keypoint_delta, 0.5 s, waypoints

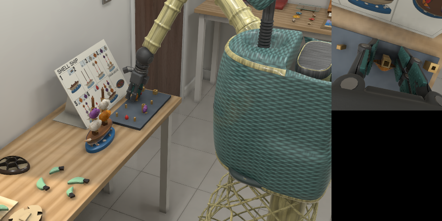R -138 1092 2020, -25 96 11, 40 0 92, 44. Base. Camera 1134, 1 50 86, 100 -2 0

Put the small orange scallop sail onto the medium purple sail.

R499477500505500509498500492 B500500500
